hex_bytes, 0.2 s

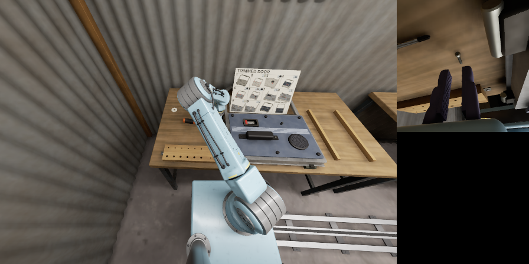R 115 689 534, -6 96 -27, 98 0 -22, 16. Base. Head 0 55. Camera 741, 0 82 57, 100 0 0

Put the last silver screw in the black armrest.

81080490480B81A80FC6E800800800800800
